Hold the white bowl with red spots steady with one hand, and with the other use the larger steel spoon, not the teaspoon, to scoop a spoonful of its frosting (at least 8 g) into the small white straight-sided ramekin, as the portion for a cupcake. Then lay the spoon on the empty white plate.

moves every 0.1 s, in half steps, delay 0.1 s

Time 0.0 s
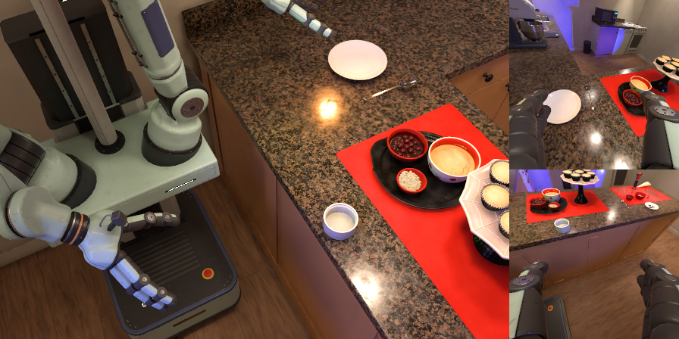C554 R448718354576566500503496400152t500408677i515590678m485590678e330630397 L536707529587550499510481402152t500592677i515409678m485409678e427627470

hold
L511504491500502502500
L525510477502508504500
L547516460505514507500
L564522445507518509500
L574526436509520509500
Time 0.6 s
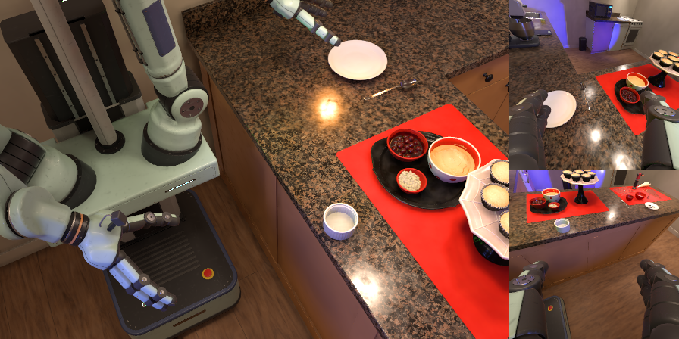C554 R447718354576565500503496400152t500408677i515590678m485590678e330630397 L543710522584553495504484401152t500592677i515409678m485409678e430626472

L576528434509520509500
L576528432507520511500
L576528432507522511500e561500522
L578528431507522511500
L578528433509522511500
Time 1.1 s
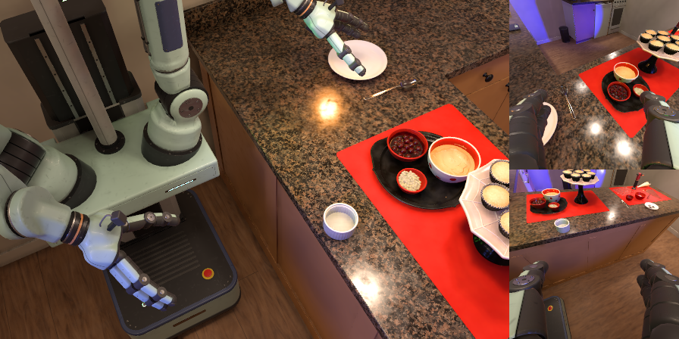C554 R448718354576565500503496400152t500408677i515590678m485590678e330630397 L562717504577562484486491401152t500592677i515409678m485409678e443626478

L576526434509522509500
L574526434507520509500
L572526436507520509500
L573526438507520509500
L571528438507520509500
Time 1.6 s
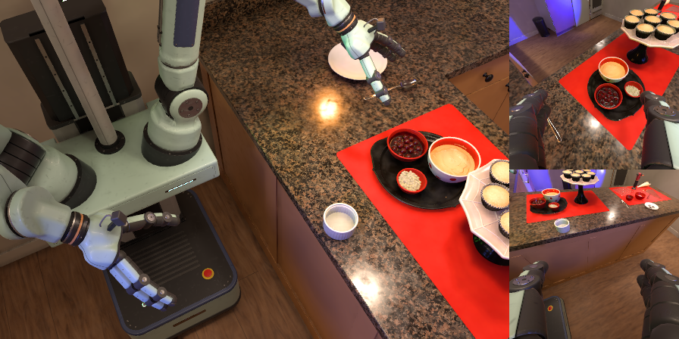C554 R448718354576565500503496400152t500408677i515590678m485590678e330630397 L582725487566571475468496405152t500592677i515409678m485409678e461628486

L571528438507518509500
L567528441507518509500
L562526446507516507500
L560528448507516507500
L560530448507516507500
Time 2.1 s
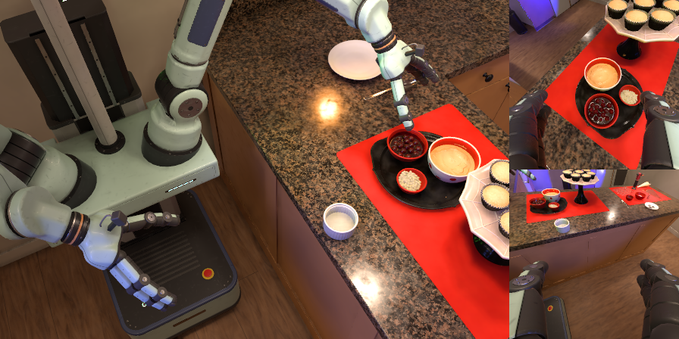C554 R448718354576565500503496400152t500408677i515590678m485590678e330630397 L599733471555578470453499412152t500592677i515409678m485409678e481635494

L558534450505516507500
L556538452505516507500
L551542457505514505500
L545548462505512505500
L536550469504510503500e557548501
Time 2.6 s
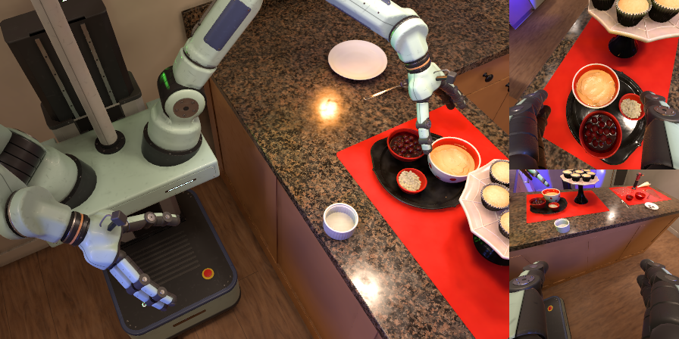C554 R448718354576565500503496400152t500408677i515590678m485590678e330630397 L613743458545583467441499419152t500592677i515409678m485409678e501648497

L529546474504508503500e546542500
L520532483502504502500
L509514491
hold
hold
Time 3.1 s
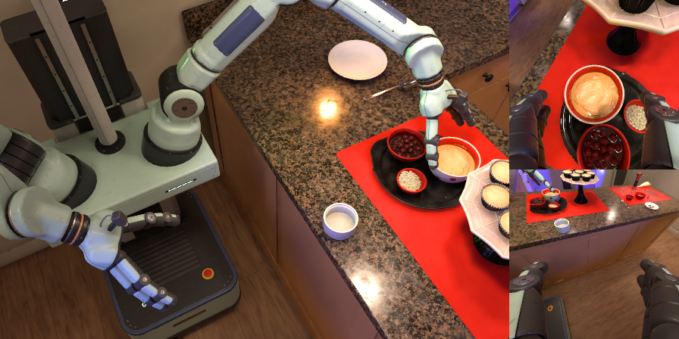C554 R448718354576566500503496400152t500408677i515590678m485590678e330630397 L619752453541585467437500422152t500592677i515409678m485409678e511657497

hold
L506514497t500499500i500502500m500502500
L509528493t500498500i500501500m500501500
L511540491500502500500t500492503i500506502m500506502
L511540491t500499500i500501500m500501500
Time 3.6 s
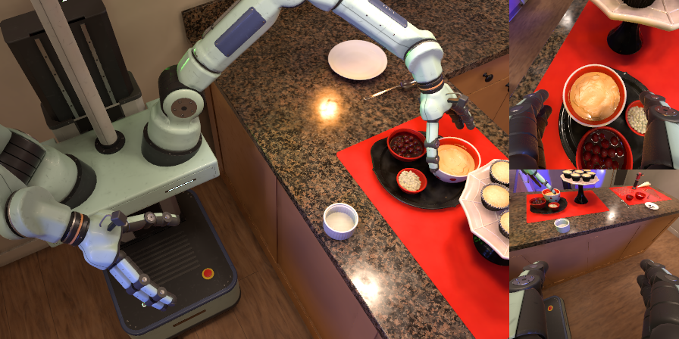C554 R448718354576566500503496400152t500408677i515590678m485590678e330630397 L620754453541585467437500422152t500591677i515411678m485411678e513658496

L511540491t500498501i500502501m500502501
L511540491t500490503i500508503m500508503
L509538491t500500499i500499499m500499499
L509534493t500495501i500504501m500504501
L505518495t500489503i500509502m500509502
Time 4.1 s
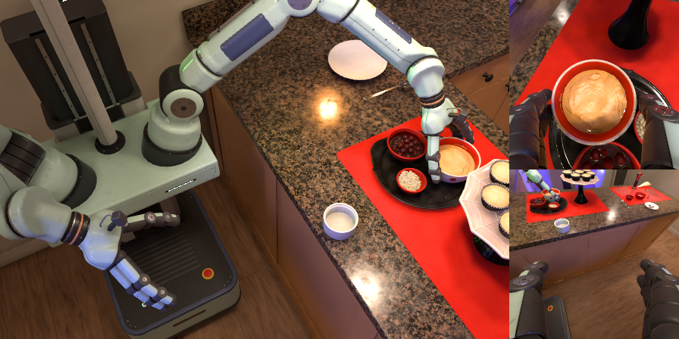C554 R448718354576566500503496400152t500408677i515590678m485590678e330630397 L623766450541585466437500423145t500584679i515416680m485416680e519665496

Lt500503499i500497499m500497499
Lt500508497i500495498m500495498
Lt500511495i500493497m500493497
Lt500505497
L500500500t500497499i500501499m500501499
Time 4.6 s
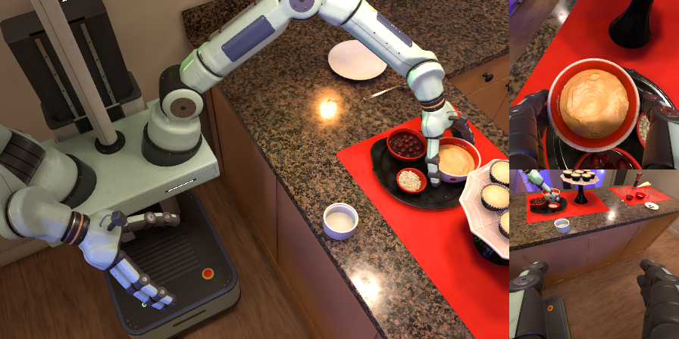C554 R448718354576566500503496400152t500408677i515590678m485590678e330630397 L623767450541585466437500423152t500588676i515414679m485414679e520666495

Lt500491501i500505500m500505500
Lt500489501i500508500m500508500
Lt500489500i500510500m500510500
Lt500492500i500511500m500510500
Lt500494500i500511500m500510500
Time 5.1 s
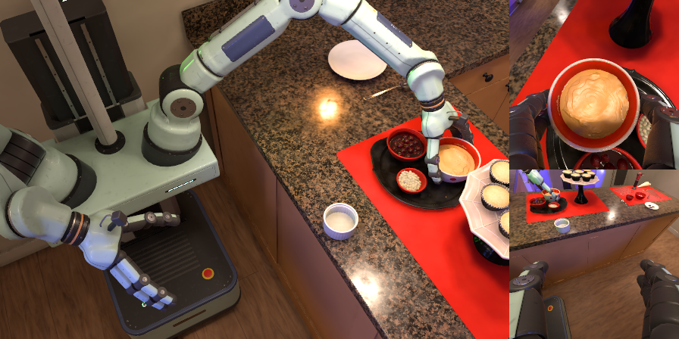C554 R448718354576566500503496400152t500408677i515590678m485590678e330630397 L623768450541585466437500423128t500575677i515424678m485424678e520666495

Lt500496500i500499500m500504500
Lt500507500m500504500
Lt500503501i500502501m500499500
Lt500495502i500509501m500505501
Lt500482502i500515501m500509501
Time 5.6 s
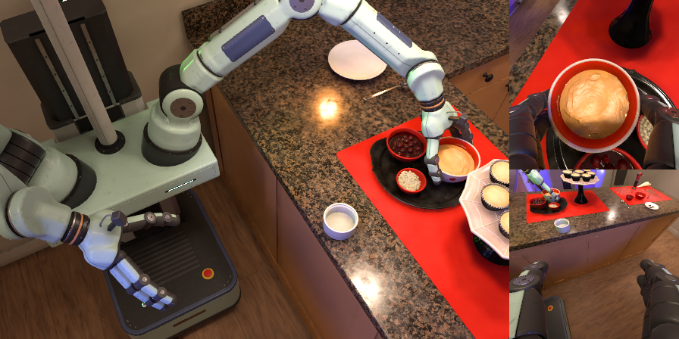C554 R448718354576566500503496400152t500408677i515590678m485590678e330630397 L623768450541585466437500423128t500578677i515426678m485430678e520666495

Lt500478502i500517501m500514501
Lt500481502
Lt500483502i500519502m500515501
hold
hold
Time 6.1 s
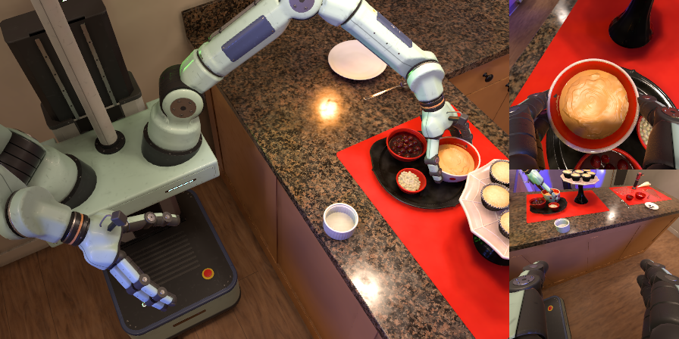C554 R448718354576566500503496400152t500408677i515590678m485590678e330630397 L623768450541585466437500422121t500573677i515427678m485431679e520666495

L500486500
L500472500
L500454500
L498444500
L494430503
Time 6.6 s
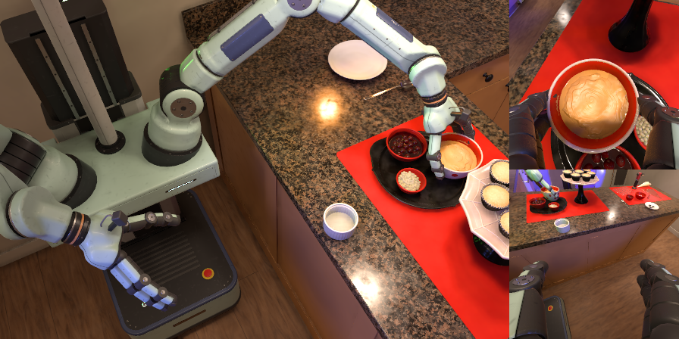C554 R448718354575566500503496400152t500408677i515590678m485590678e330630397 L623762450541585466437500422121t500573677i515427678m485431679e518664495

L488426504
L463440513500502500500
L439462524500504500500
L422480534500504500500
L418488535500504500500
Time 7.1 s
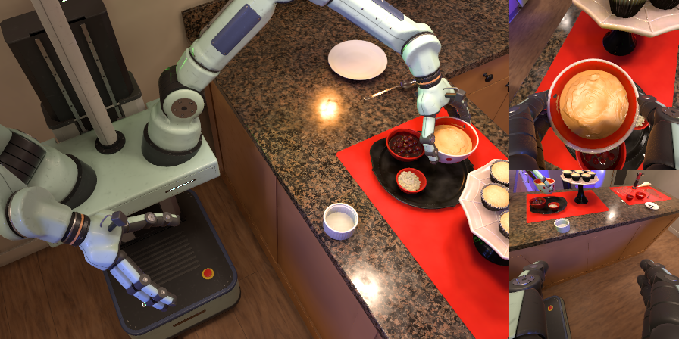C554 R448718354575566500503496400152t500408677i515590678m485590678e330630397 L615749453541585466436500423121t500573677i515427678m485431679e509654496

L414494533500506500500
L412494534500506502500
L412496536500506502500
L412496538
L412496538500506502500
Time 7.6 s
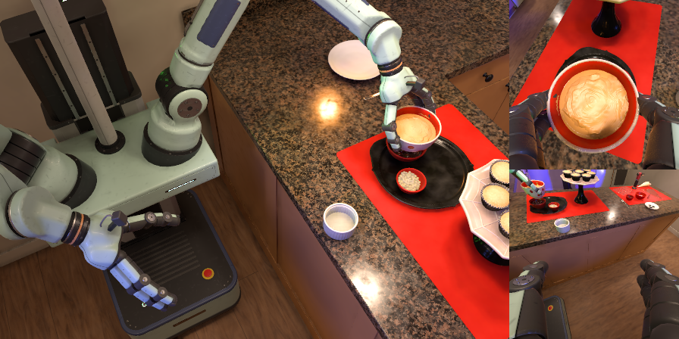C554 R448718354575566500503496400152t500408677i515590678m485590678e330630397 L592748463540585464432501426121t500573677i515427678m485431679e492642498

L410496536498506502500
L410496536498506502500
L412496536500506500500
L414498535500506500500
L416500535500506502500e457480465
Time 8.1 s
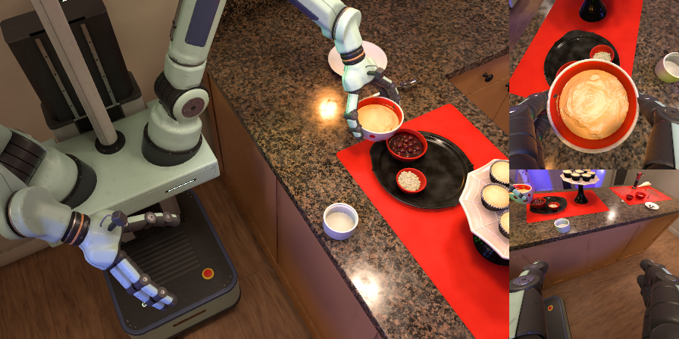C554 R448718354575566500503496400152t500408677i515590678m485590678e330630397 L572748471538585463429501429121t500573677i515427678m485431679e476633492

L418502535
L421504532500504502500
L427512528498506502500
L437520526
L458538518
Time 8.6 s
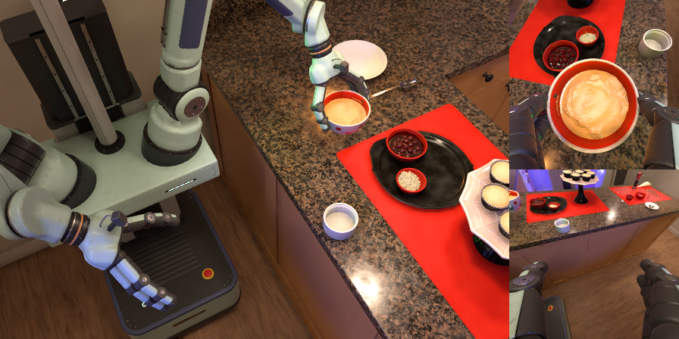C554 R448718354576566500503496400152t500408677i515590678m485590678e330630397 L549750480536585461426500433121t500573677i515427678m485431679e466629485

L481554509
L494562503
L498558502
L496542501
L498526498
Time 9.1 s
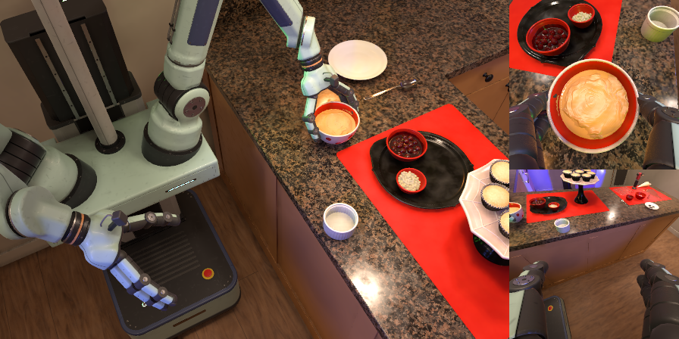C554 R448718354575566500503496400152t500408677i515590678m485590678e330630397 L545765482535585460426499433121t500573677i515427678m485431679e473632492

L498516500
L498514500
L498508500
hold
hold
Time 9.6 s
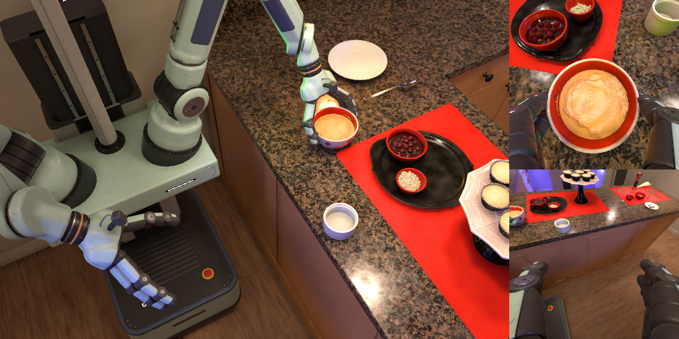C554 R448718354576566500503496400152t500408677i515590678m485590678e330630397 L545769482535585461426500433121t500573677i515427678m485431679e478634495

hold
L500502500t500485502i500515502m500514501
Lt500490503i500513503m500510502
Lt500498503i500503503m500501502
Lt500514501i500492502m500485501
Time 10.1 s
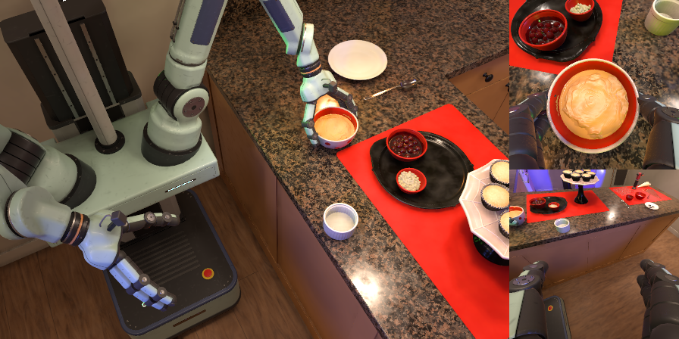C554 R447718354576566500503496400152t500408677i515590678m485590678e330630397 L545769482536585461426500433123t500574677i515426678m485431679e478634495

Lt500517499i500489500m500480499
Lt500511499
Li500491498m500492498
Lt500503499i500493499m500497499
hold
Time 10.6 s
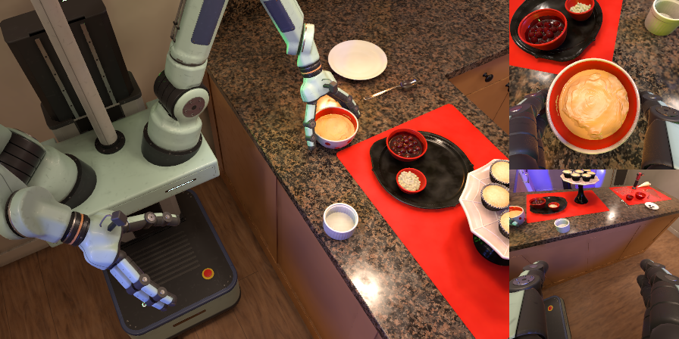C554 R448718354576566500503496400152t500408677i515590678m485590678e330630397 L545770482535585461426500433152t500589677i515413678m485411678e478634495

R502500502t500501500i500499500m500499500 L498496500t500499499i500502500m500502500
R518506516502500500500t500505500i500495500m500495500 L493478507t500494500i500508500m500506500
R538514531506500499500t500508500i500492500m500492500 L488452514t500491500i500510500m500509500
R557520547508500499500t500510500i500490500m500490500 L481424523t500490500i500510500m500510500
R568524556508500499500t500510500i500490500m500490500 L480410529t500490500i500510500m500510500e433474436
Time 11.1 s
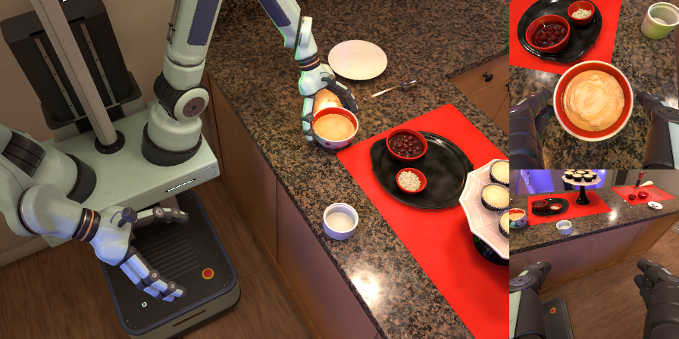C554 R453720358576565502503499400145t500415677i515583679m485583679e333630396 L544763484536585461426500433143t500584677i515419678m485418678e473632492

R574526561510500497500t500509500i500490500m500490500 L491418537502490504500t500492500i500510500m500510500
R577526563510500497500t500507499i500490499m500490499 L510438547507478509500t500493500i500511500m500510500
R579526562510500497500t500506499i500490499m500490499 L530464547507470511500t500494500i500511500m500511500
R577526565510498497500t500506500i500490500m500490500 L540484545507466511500t500494500i500511500m500511500
R577526563510498497500t500507500i500490500m500490500 L544500543509464511500t500493500i500511500m500511500
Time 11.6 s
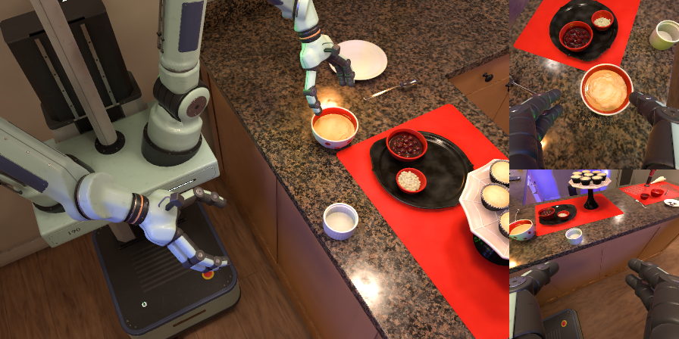C554 R473727374577564507504507400116t500428676i515567678m485567678e349632392 L545747495537588471438499421114t500571677i515435678m485434678e462628480

R576524561510500499500t500508500i500489500m500489500 L546506540511464511500t500492500i500511500m500511500e522504513
R576524561510500499500t500508500i500488500m500488500e571520485 L546508540511464511500t500492500i500511500m500511500
R577524565510500497500t500508500i500488500m500488500e571524487 L546510540509464511500t500491499i500511497m500512498
R572524559510500497500t500508500i500488500m500488500e570524493 L543510539509466511500t500491500i500512492m500512493
R567520552510500497500t500509500i500488500m500488500 L543510535509468511500t500491500i500512488m500512489
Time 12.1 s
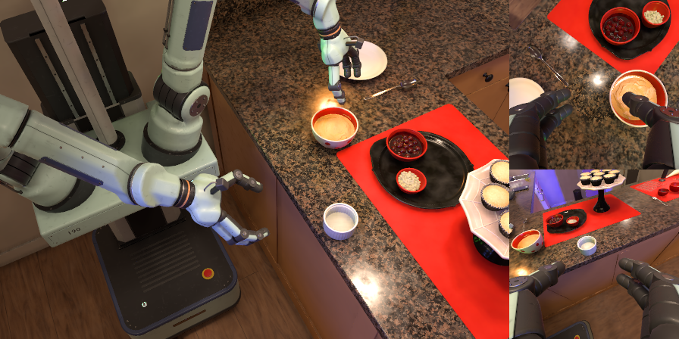C554 R493735391577562514504516401088t500439677i515550678m485550678e367637387 L557749506533594490466502406084t500559676i515453677m485452677e469630483

R561518549508500497500t500509500i500489500m500489500 L539508533509470509500t500491500i500510485m500510485
R554518545508500497500t500509500i500489500m500489500 L536510532509472507500t500491496i500510489m500510488
R552516544506498497500t500510500i500488500m500488500 L536510528509472507500t500490491i500509494m500509493
R550516542506498497500t500510500i500488500m500488500 L536512528507472507500t500489487i500510499m500510498
R550518544506500499500t500511500i500489500m500489500 L536514530507472507500t500490486i500505500m500505500
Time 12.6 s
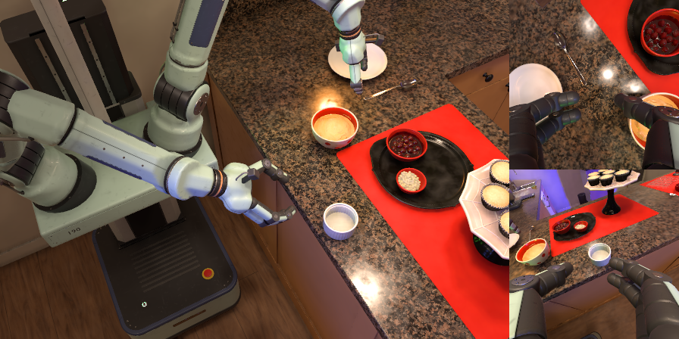C554 R509740403578560519506523403056t500454677i515533678m485533678e384642391 L567752515526596505491507401051t500544671i515470660m485469660e478633491

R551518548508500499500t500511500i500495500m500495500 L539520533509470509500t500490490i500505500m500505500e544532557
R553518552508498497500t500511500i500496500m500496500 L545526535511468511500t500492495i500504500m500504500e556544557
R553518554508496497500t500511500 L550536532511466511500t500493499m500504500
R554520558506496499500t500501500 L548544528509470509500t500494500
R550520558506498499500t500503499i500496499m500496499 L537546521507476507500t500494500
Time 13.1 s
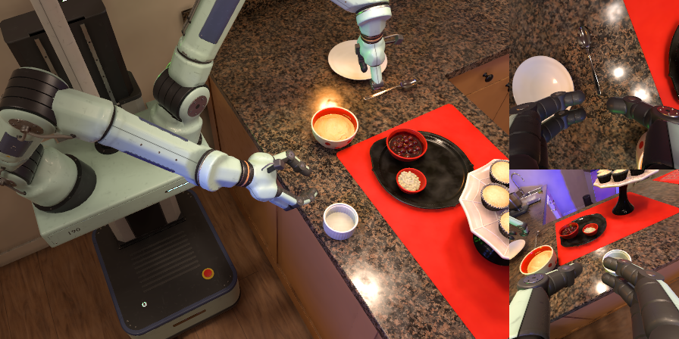C554 R521744415578557523507529404033t500469677i515524678m485524678e398648396 L577757522516597516515514402031t500530658i515477660m485476660e490643506

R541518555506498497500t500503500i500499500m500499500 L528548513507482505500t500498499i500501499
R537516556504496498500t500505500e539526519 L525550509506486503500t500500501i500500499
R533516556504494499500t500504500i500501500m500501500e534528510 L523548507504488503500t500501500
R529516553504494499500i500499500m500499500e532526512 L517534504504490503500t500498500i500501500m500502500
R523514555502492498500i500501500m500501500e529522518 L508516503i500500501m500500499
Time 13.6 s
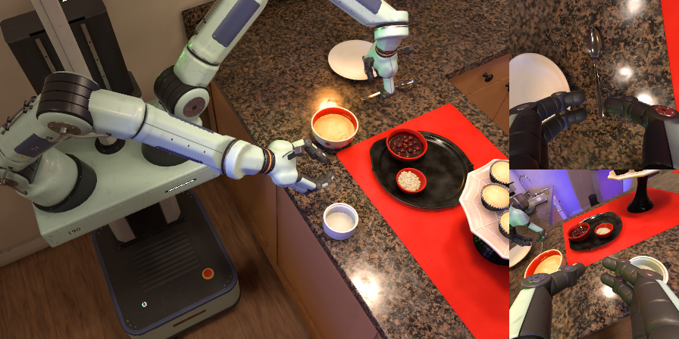C554 R534750432578556529511533406026t500474676i515523678m485523678e409656401 L585771527507597523531520407026t500526659i515478659m485478660e504656512

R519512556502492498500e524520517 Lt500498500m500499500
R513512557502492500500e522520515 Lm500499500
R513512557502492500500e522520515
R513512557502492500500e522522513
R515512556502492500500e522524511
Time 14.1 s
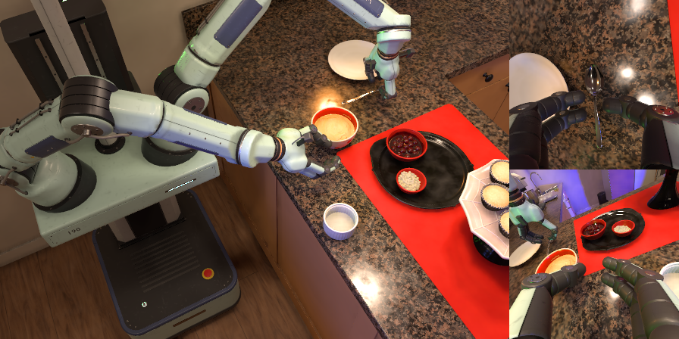C554 R538753445576555535517534408026t500474676i515523678m485523678e416662405 L586772527506597524532521408024t500524658i515478660m485478660e506658513

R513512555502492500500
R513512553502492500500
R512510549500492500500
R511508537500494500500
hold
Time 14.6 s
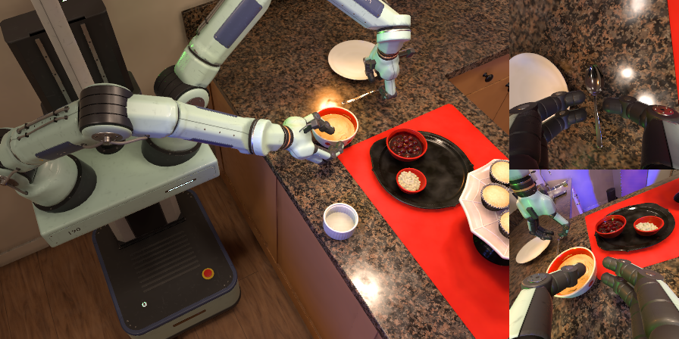C554 R542756461573555541525535410026t500474676i515523678m485523678e422668407 L586772527506597524532521408024t500524659i515478660m485478660e506658513

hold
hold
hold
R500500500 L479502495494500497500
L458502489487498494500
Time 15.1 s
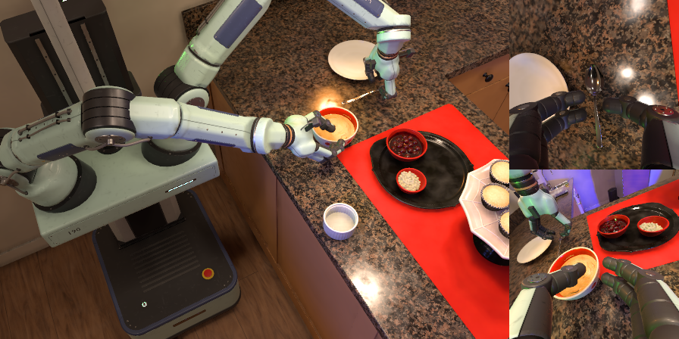C554 R543757462572555542525535410026t500474676i515523678m485523678e423670407 L586772527506597524532521407024t500524659i515478660m485478660e506658513

L438502486481498492500
L431504485479498493500
L436510486479498495500
L448514487481498494500
L469522492
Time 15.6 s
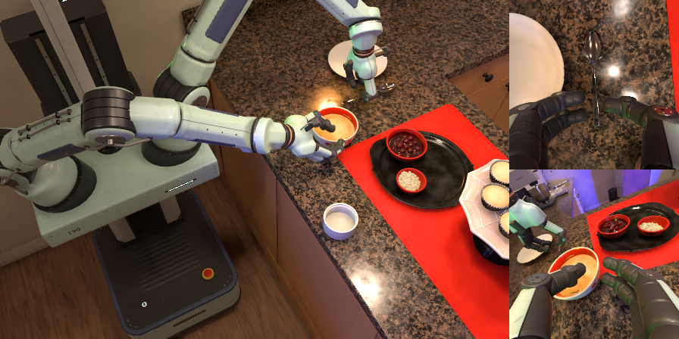C554 R542757462572555542525535410026t500474676i515523678m485523678e423670407 L571774523512599508534504406024t500524658i515478660m485478660e495649512

L488528498
L498528498
L500522500
L500516500
L500514500
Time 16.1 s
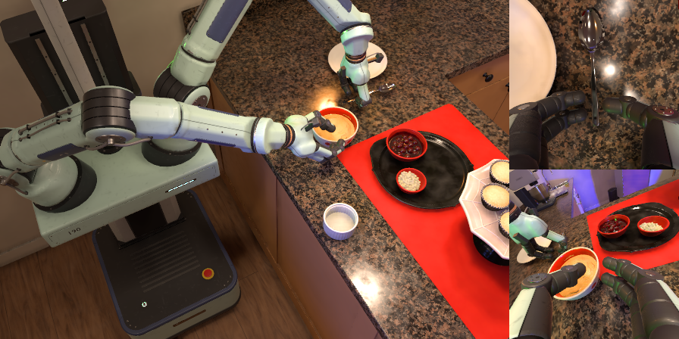C554 R543757462572555542525535410026t500474676i515523678m485523678e423670407 L568780522513599505535500406024t500524658i515478660m485478660e495649514

L500510500
hold
hold
L500502500
L500504500
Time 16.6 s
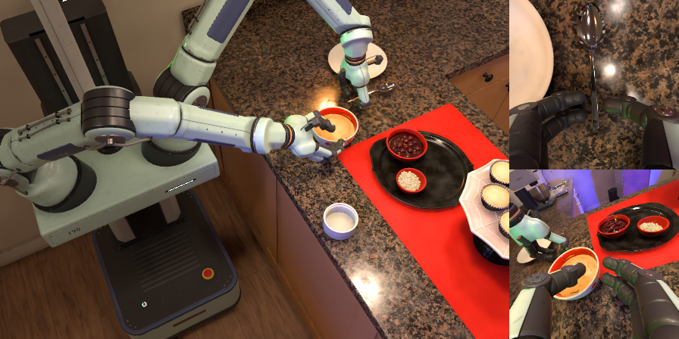C554 R543757462572555542525535410026t500474676i515523678m485523678e423670407 L568782522513599505535500406024t500524658i515478660m485478660e496651515

L500504500
L500504500m500499501
Lm500499502
hold
hold
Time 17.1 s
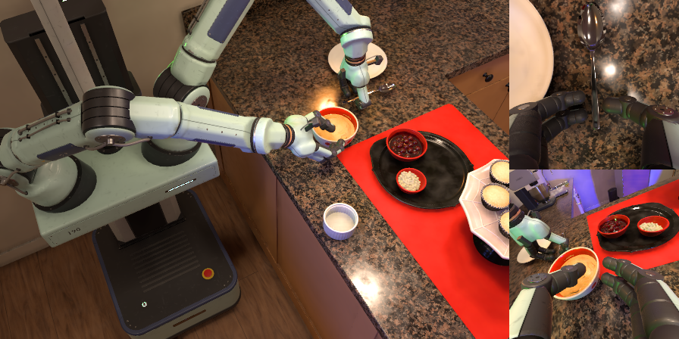C554 R542757462572555542525535410026t500474676i515523678m485523678e423670407 L568782522513599505535501406024t500524658i515478660m485478659e496651515

Lt500496500i500504500m500502502
L500502500t500495500i500505500m500504501
Lt500495500i500505500
Lt500496500i500505500m500504501
Lt500497500i500505500m500504501
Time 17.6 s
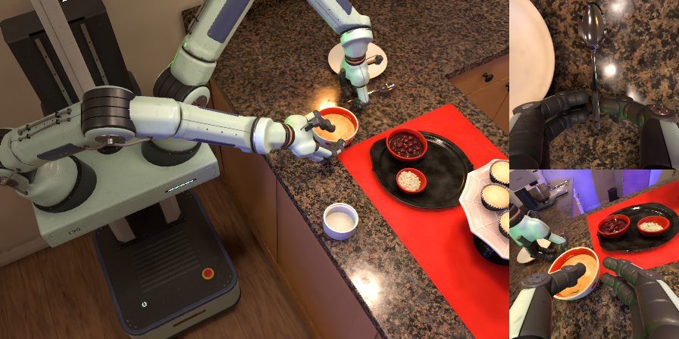C554 R542757462572555542525535410026t500474676i515523678m485523678e423670407 L568782522513599505534501406015t500519658i515483660m485482659e496651515

Lt500497500i500505500m500504501
L500502498t500497500i500506500m500504501
Lt500496500i500506500m500504501
Lt500496500i500506500m500504501
L500502498t500501500i500500499m500504501
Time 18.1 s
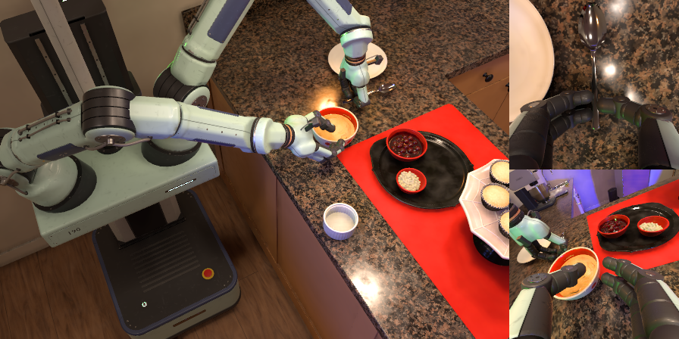C554 R542757462572555542525535410026t500474676i515523678m485523678e423670407 L568782522513599505534501406004t500515659i515489661m485487659e496651515

Lt500500499i500502498m500499500
Lt500498498i500503498m500501499
Lt500496498
Li500503499
hold
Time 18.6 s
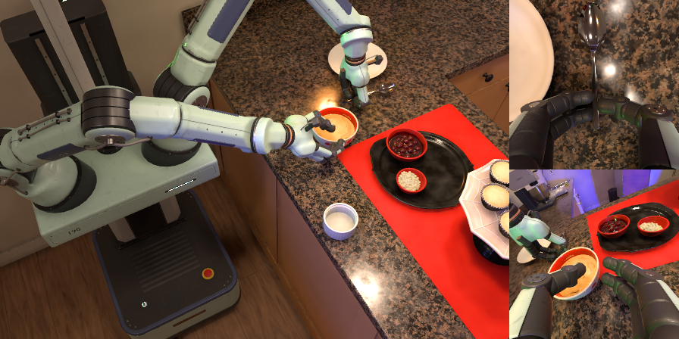C554 R542757462572555542525535410026t500474676i515523678m485523678e423670407 L568782522513599505535500406003t500515658i515490660m485488659e496651515

hold
hold
hold
hold
hold
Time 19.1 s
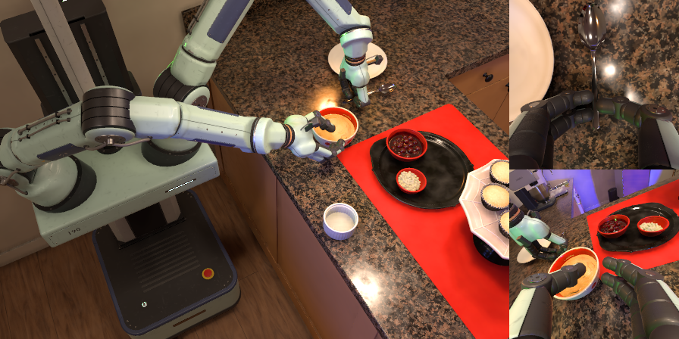C554 R542757462572555542525535410026t500474676i515523678m485523678e423670407 L568782522513599505535500406003t500514658i515490660m485488659e496651515

hold
hold
hold
hold
R502510502 L500490500
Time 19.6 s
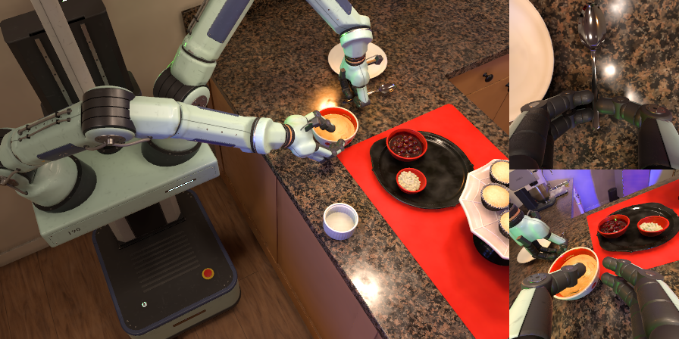C554 R542757462572555542525535410026t500474676i515523678m485523678e423670407 L568782522513599505535500406003t500514658i515490660m485488659e496651515

R505522505 L500476500
R507526507 L498464500498502500500t500498499i500503499m500502499
R507524505 L496456499496504502500e485480478
R507522505 L492442497497506506500
R508522503 L487428494493508511500
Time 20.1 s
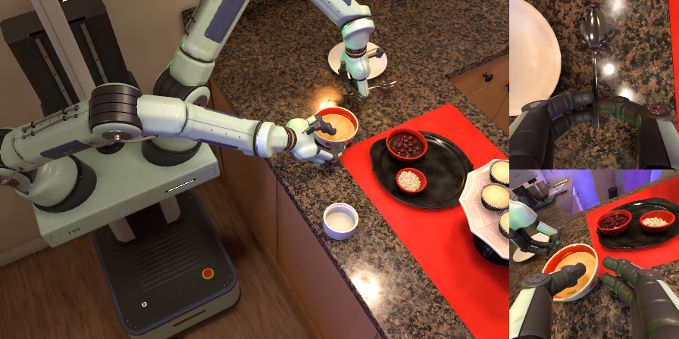C554 R544762464572555542525535410026t500474676i515523678m485523678e425672411 L567774522512599503533499406002t500514658i515491660m485488659e493647512

R506522501 L481418492492510513500
R504518503 L476414489490514515500e479474464
R504510503 L467414480486516518500
R502504500 L458418469485518522500
L449426464483520524500
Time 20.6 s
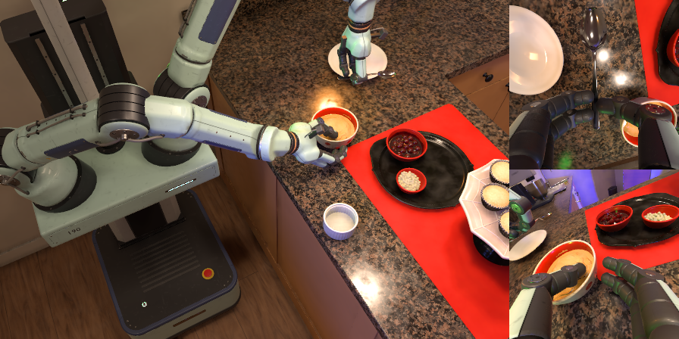C554 R546767464572555542525535410026t500474676i515523678m485523678e427675414 L561753518499600494522495403002t500514658i515491660m485489659e487640503

L444434459483522526500
L442442455482522529500
L444448455482522529500
L442456455482522529500
L442464455483522526500
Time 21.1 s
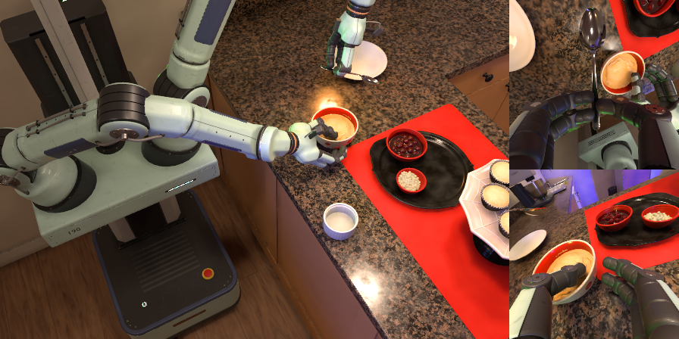C554 R546767464572555542525535410026t500474676i515523678m485523678e427675414 L545737507475595482505483402002t500514658i515491660m485489659e483637499

L442474455483524526500
L442480455482524529500
L444490457482522529500
L446498459483520526500
L453502464487518522500
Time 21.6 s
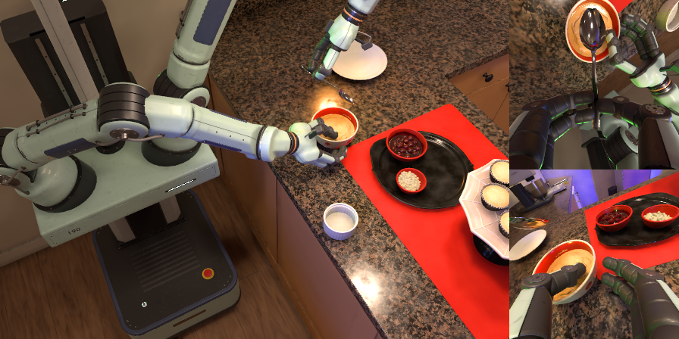C554 R546767464572555542525535410026t500474676i515523678m485523678e427675414 L530731495450583476491468406002t500514658i515491660m485489659e484637498

L466502474490514517500
L482502486
hold
hold
hold
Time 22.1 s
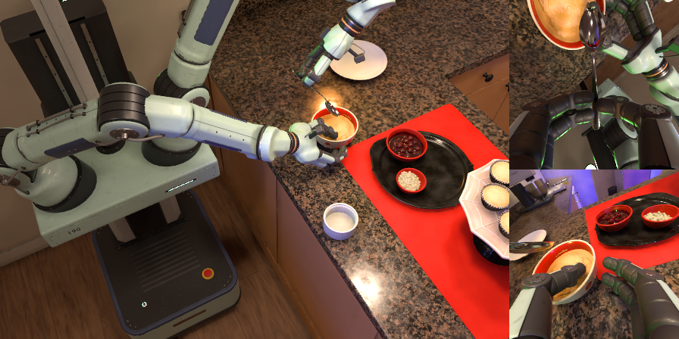C554 R546767464572555542525535410026t500474676i515523678m485523678e427675414 L524731491441577476487462409002t500514658i515491660m485489659e486638499

hold
Rt500503500i500497500m500497500 L500510500
Rt500504500i500495500m500495500 L500520500
Rt500504500 L500528500
Rt500504500i500495500m500495500 L500528500
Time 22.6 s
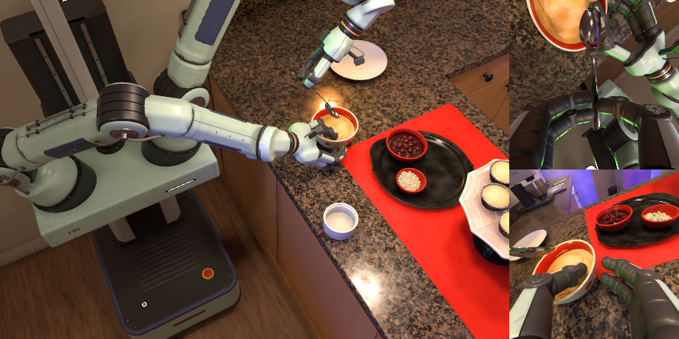C554 R545767464572555542525535410020t500477676i515520678m485520678e427675414 L524734491440577476487462409002t500514658i515491660m485489659e487639500

Rt500504500i500495500m500495500 L498530500
Rt500504500i500495500m500495500 L498530500e508510517
Rt500504500i500495500m500495500 L500530500e510512517
Rt500504500i500495500m500495500 L500528502
R500502500t500504500i500495500m500495500 L500528498
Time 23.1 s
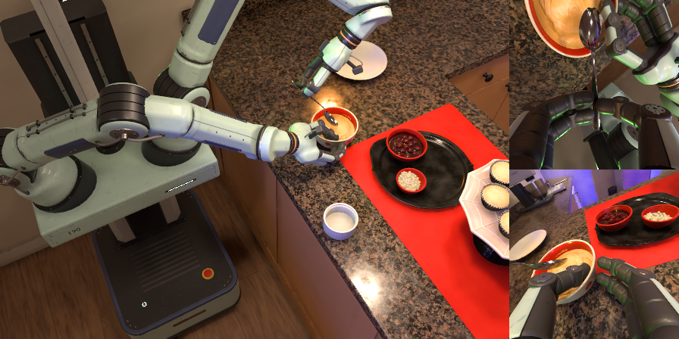C554 R546767464572555542525535410007t500483676i515513678m485513678e427675414 L524742491440576476487461409002t500514659i515491660m485489659e489642503

Rt500504500i500495500m500495500 L498528498
Rt500501500i500499500m500499500 L500530500
R500502500t500503499i500499499m500499499 L500530500
Rt500506497i500497498m500497498 L500528500
Rt500507497i500495498m500495498 L500528500
